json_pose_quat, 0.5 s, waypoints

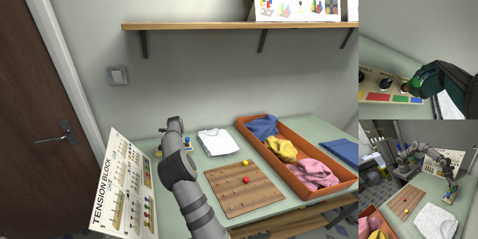R 668 -38 891, -1 2 -100, 85 -53 -2, 21, tips 13 23 104, 20 56 105, 5 56 105. Base. Camera 26 136 1481, 80 -22 -56, -27 -96 0
{"arm": {"position": [0.668, -0.038, 0.891], "rotation": [0.010, -0.874, -0.486, 0.000], "gripper": 0.021, "thumb": [0.013, 0.023, 0.104], "index": [0.020, 0.056, 0.105], "middle": [0.005, 0.056, 0.105]}, "base": [0.000, 0.000, 0.000]}

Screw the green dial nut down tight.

{"arm": {"position": [0.669, -0.038, 0.893], "rotation": [-0.001, -0.983, -0.184, -0.001], "gripper": 0.006, "thumb": [0.015, 0.039, 0.100], "index": [0.019, 0.049, 0.103], "middle": [0.005, 0.048, 0.102]}}
